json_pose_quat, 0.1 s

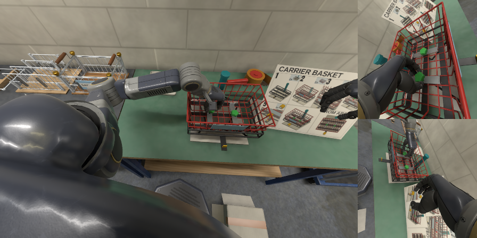R 525 -284 278, 0 0 -100, 26 97 0, 30, tips 15 24 124, 21 70 125, 4 69 125, -13 70 122, -27 72 109. L 476 66 132, 0 0 -100, -78 63 0, 24, tips 15 -27 124, 24 -66 125, 6 -66 125, -10 -43 56, -22 -42 51. Base. Head 28 58. Camera 95 31 617, 47 24 -85, 46 -89 0
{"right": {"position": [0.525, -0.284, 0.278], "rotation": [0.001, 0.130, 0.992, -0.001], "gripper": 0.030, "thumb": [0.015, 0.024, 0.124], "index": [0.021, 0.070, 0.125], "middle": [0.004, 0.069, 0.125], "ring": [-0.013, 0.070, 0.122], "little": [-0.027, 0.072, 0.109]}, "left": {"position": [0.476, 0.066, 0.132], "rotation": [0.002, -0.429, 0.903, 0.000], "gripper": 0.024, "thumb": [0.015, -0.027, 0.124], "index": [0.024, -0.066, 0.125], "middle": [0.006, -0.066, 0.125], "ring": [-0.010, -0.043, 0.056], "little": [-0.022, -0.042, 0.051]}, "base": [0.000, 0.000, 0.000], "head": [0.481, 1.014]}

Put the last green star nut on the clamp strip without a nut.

{"right": {"index": [0.021, 0.069, 0.125], "little": [-0.027, 0.073, 0.109]}, "left": {"position": [0.476, 0.067, 0.131], "gripper": 0.009, "thumb": [0.016, -0.042, 0.120], "index": [0.023, -0.059, 0.123], "middle": [0.006, -0.059, 0.122], "ring": [-0.010, -0.042, 0.056], "little": [-0.021, -0.041, 0.052]}}
